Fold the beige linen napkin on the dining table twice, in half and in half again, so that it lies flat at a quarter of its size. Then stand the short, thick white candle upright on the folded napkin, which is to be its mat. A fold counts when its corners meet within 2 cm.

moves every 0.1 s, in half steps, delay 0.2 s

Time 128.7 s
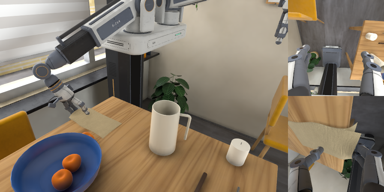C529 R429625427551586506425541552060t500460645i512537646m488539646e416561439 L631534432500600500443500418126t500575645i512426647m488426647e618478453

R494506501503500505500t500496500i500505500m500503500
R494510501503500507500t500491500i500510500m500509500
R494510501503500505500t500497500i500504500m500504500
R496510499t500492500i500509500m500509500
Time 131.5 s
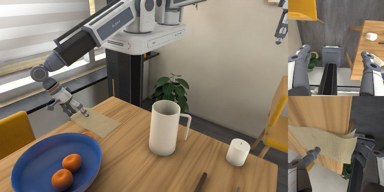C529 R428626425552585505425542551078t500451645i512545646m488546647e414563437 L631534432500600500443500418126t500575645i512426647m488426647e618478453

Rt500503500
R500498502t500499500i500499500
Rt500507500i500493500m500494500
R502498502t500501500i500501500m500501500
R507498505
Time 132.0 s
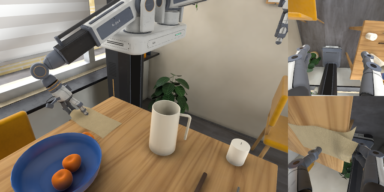C529 R428624425551586506425541552072t500454645i512543646m488543647e415561437 L631534432500600500443500418126t500575645i512426647m488426647e618478453

R513498509
R516500513
R517500518502500502500
R516498520
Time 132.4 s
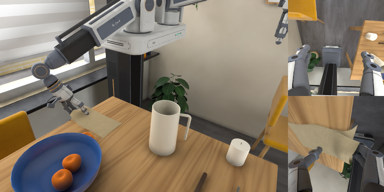C529 R429624426551586506425541552071t500455645i512543647m488543647e416561437 L631534432500600500443500418126t500575645i512426647m488426647e618478453

R516498520
R514498521
R513498519
R508498512
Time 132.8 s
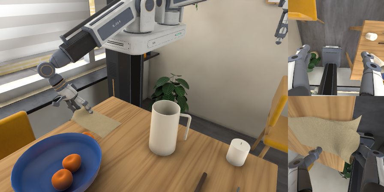C529 R433624430550586507424539552071t500455645i512544646m488544647e420560441 L631534432500600500443500418126t500575645i512426647m488426647e618478453

hold
hold
hold
R499500496506500509500t500498500i500502500m500502500
R496504489513500519500t500496500i500504500m500504500
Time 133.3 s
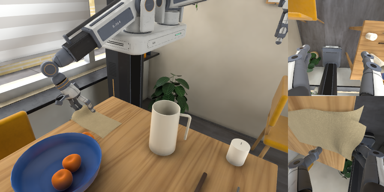C529 R434625432550586507424540552071t500455645i512544646m488544647e421560443 L631534432500600500443500418126t500575645i512426647m488426647e618478453

R495506485516500524500i500504500
R493506484516500524500t500497500i500504500m500504500
R491504486514500521500t500496500i500504500m500504500
R490504488513500519500
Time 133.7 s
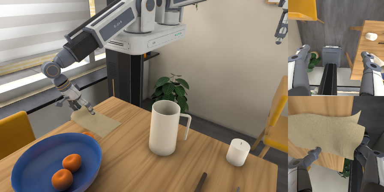C529 R433626430540590514421527555077t500452645i512546647m488547647e425559438 L631534432500600500443500418126t500575645i512426647m488426647e618478453

R493504493509500514500t500497500i500503500m500503500
R497502495506500509500
R498502498t500499500
Rt500497500i500503500m500503500
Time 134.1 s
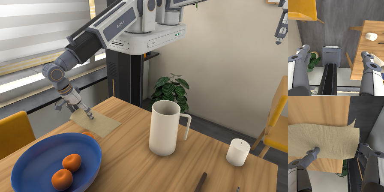C529 R431627428528593523418511556085t500448645i512550647m488550647e430559431 L631534432500600500443500418126t500575645i512426647m488426647e618478453

Rt500496500
R498504502t500495501i500503500m500503500
R498506502500500500500t500494500i500504500m500504500
Rt500494500
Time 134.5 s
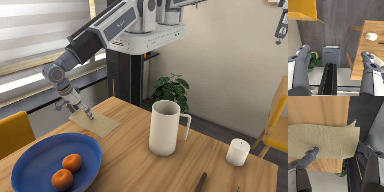C529 R431627427527593523418509556089t500447645i512553647m488553647e430559431 L631534432500600500443500418126t500575645i512426647m488426647e618478453

R500506502500500500500t500492500i500504500m500504500
R499504504i500503500
R499504504500502500500t500492500i500505500m500505500
R500504502498502500500i500503500m500503500
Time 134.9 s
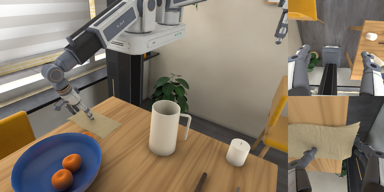C529 R431627427528593523418511556099t500441645i512556647m488556647e429559431 L631534432500600500443500418126t500575645i512426647m488426647e618478453

R500504502t500494499i500505500m500505500
R500504502500500500500t500495499
hold
R502502502
